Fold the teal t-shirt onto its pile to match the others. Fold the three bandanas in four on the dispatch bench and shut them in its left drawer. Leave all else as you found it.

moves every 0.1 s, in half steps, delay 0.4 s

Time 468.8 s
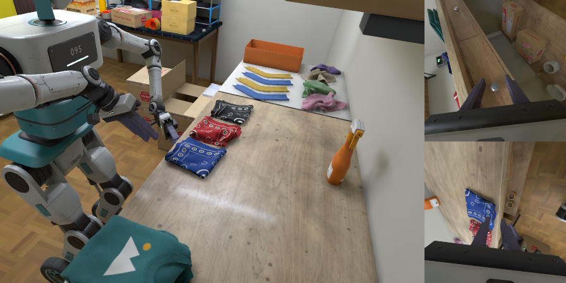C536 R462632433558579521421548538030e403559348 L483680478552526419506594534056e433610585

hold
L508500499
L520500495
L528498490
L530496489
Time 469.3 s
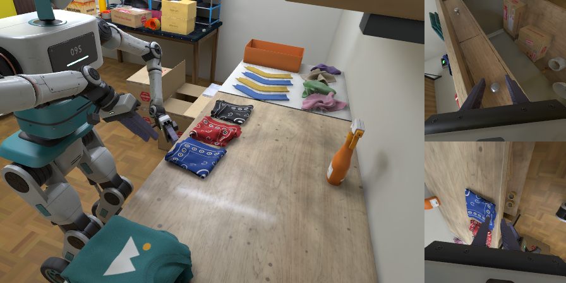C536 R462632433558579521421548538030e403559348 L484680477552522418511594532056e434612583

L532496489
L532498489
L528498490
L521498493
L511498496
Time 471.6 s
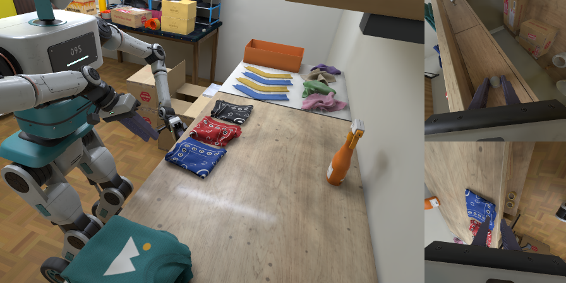C536 R462632433558579521421548538030e403559348 L495679473552522418511594532034e439613579

L440502521
L438502522
L438502522
L438502522
L436502523
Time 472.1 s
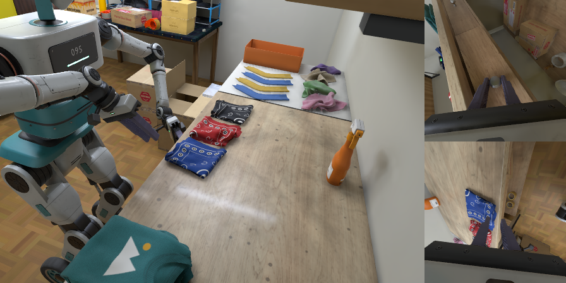C536 R462632432558579521421548538030e403559348 L492679474553522418511594533034e436613581

L437500524
L437500524501504502500
L437500524
L437500524
L437500524
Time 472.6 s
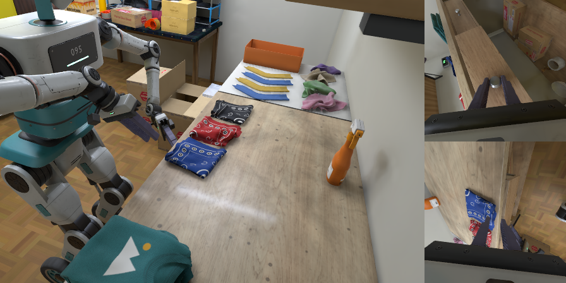C536 R462632432558579521421548538030e403559348 L479679479553522418511594533034e431611586

L438500524
L438500524
L440500523
L442500522
L447500523
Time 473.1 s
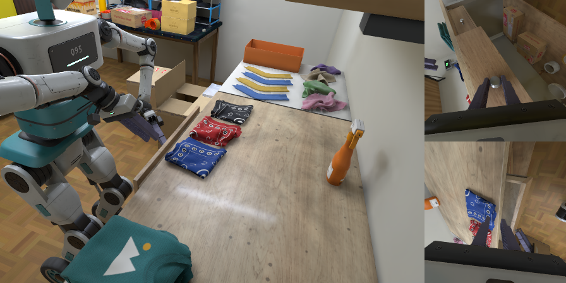C536 R462632432558579521421548538030e403559348 L465679484553522418511594533034e426609590

L454500520
L465500516
L475500513
hold
hold
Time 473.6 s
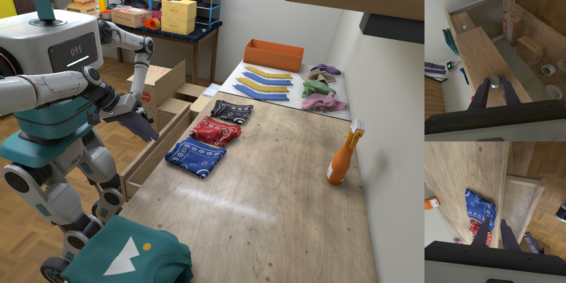C536 R462632432558579521421548538030e403559348 L453679488553522418512594533034e423607592

hold
L484500510
L479500512
L475500513
L475500513
L475500513
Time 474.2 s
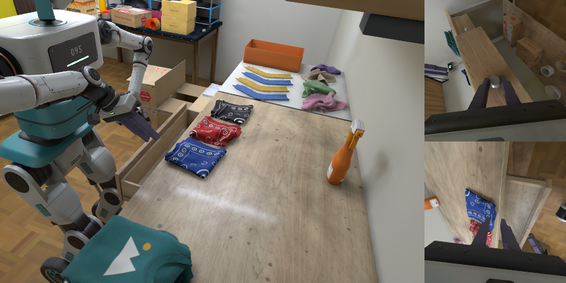C536 R462632432558579521421548538030e403559348 L450679489553522418512594533034e422607593

L475500513
L475500513
L475500513
L475500513
L475500513
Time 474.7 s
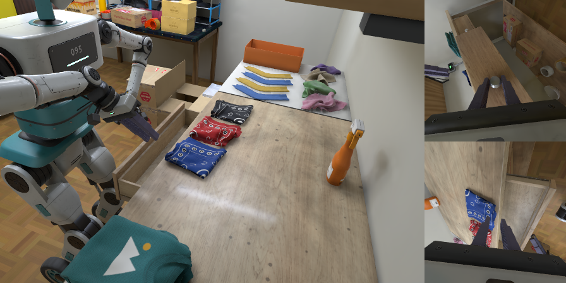C536 R462632432558579521421548538030e403559348 L447679490553522418512594533034e421607593

L477500512
L477500512
L475500513
L475500513
L475500513
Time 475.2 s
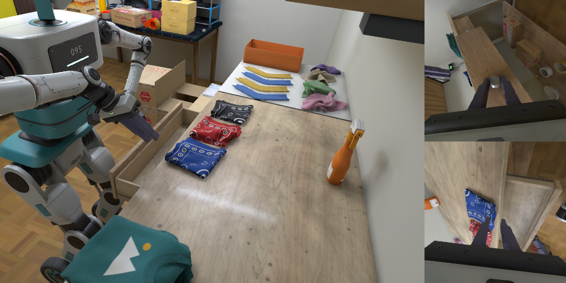C536 R462632432558579521421548538030e403559348 L444679491553522418512594533034e420607593

L475500513
L475500513
L475500513
L475500513
L475500513
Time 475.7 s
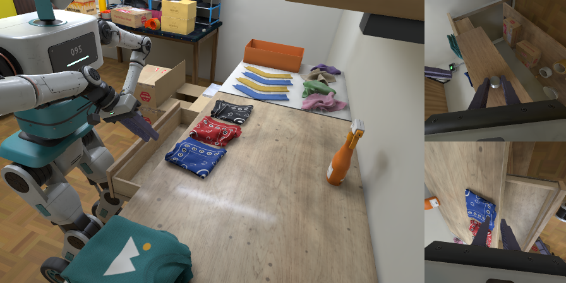C536 R462632432558579521421548538030e403559348 L441679492553522418512594533034e419607594

L475500513
L476500515
L476500515
L477500514
L477500514
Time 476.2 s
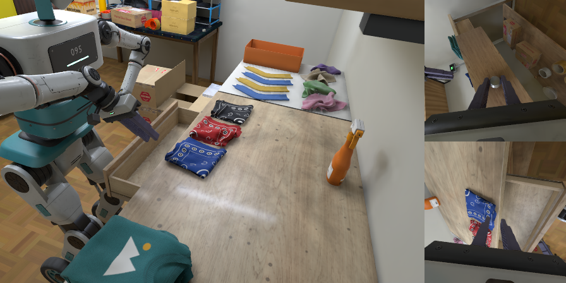C536 R462632432558579521421548538030e403559348 L438679493553522418512594533034e419607594

L477500514
L476500515
L476500515
L476500515
L476500515
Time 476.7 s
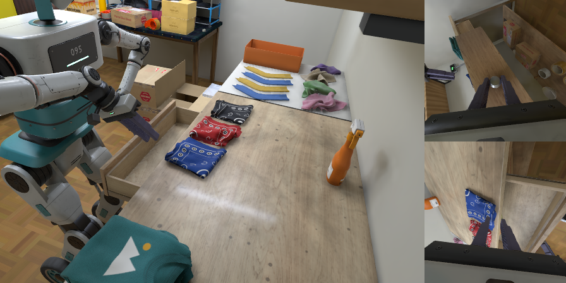C536 R462632432558579521421548538030e403559348 L435679494553522418512594533034e418607594

L476500515
L476500515
L476500515
L476500515
L476500515
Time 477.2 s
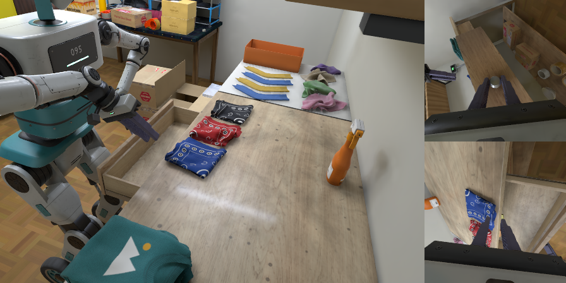C536 R462632432558579521421548538030e403559348 L432679495553522418512594533034e417607594

L476500515
L476500515
L477500514
L477500514
L476500515
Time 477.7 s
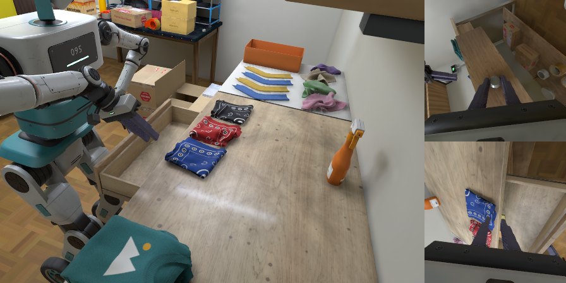C536 R462632432558579521421548538030e403559348 L429679496553522418512594533034e417607595

L474500516
L474500516
L477500514
hold
hold
